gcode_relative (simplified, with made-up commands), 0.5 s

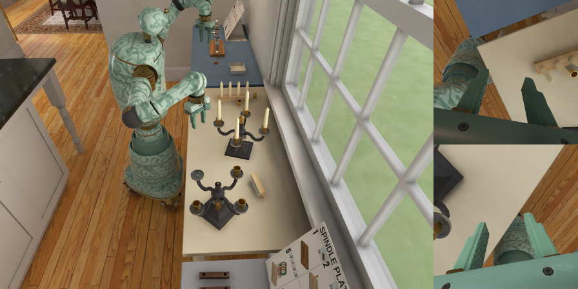R 343 -485 242, 3 -3 -100, -74 -67 0, 47. L 408 216 337, 0 0 -100, 82 -58 0, 44. Base. Camera 346 -1482 1023, 6 73 -68, 100 -8 0

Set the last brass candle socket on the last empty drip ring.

T1 G91 G1 X28.9 Y112.9 Z0.1 A-0.1 B1.0 C26.4 S46.8
